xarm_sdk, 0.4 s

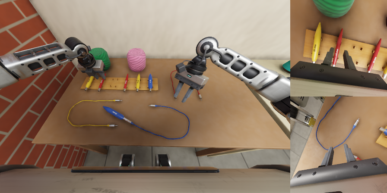R 370 -160 92, -34 24 -91, 76 63 -12, 34. L 543 265 55, 26 -1 -97, -2 -100 0, 31. Base. Head 0 54. Camera 113 0 451, 59 0 -81, 0 -100 0
right.set_servo_cartesian([370.1, -160.0, 92.2, -172.6, -23.5, 126.8])
right.set_gripper_position(259)
left.set_servo_cartesian([543.1, 265.1, 54.6, 180.0, -15.0, -1.3])
left.set_gripper_position(242)
base.move(0.0, 0.0, 0.0)
head.move(0.0, 54.1)

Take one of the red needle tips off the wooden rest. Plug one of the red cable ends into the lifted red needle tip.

right.set_servo_cartesian([394.8, -213.7, 82.0, -175.5, -23.6, 145.5])
left.set_servo_cartesian([544.0, 265.7, 54.3, 179.9, -15.1, -1.9])
